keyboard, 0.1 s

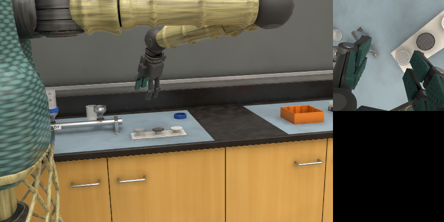R -89 264 1468, -23 86 46, 58 50 -64, 60. Base. Camera 1357, -1 23 97, 100 4 0

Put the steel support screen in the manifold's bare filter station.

> a4 f9 w1 k3 q1 l2
